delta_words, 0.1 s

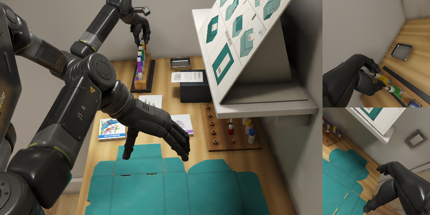R -40 545 681, 0 100 0, 100 0 9, 96, tips 15 -12 123, 21 106 124, 4 106 125, -13 107 122, -28 104 102. L -110 676 1544, 1 100 0, -48 0 -88, 24, tips 15 -27 124, 24 -67 125, 6 -67 125, -10 -39 64, -21 -38 58. Base. Camera 807, -3 54 84, 100 5 0

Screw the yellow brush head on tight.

R right 0 tipaway 0 L right 2 up 1 near 1 ccw 25 tipleft 1 close 1t500500500i500500500m500500500r500500501l500500501 B500500500
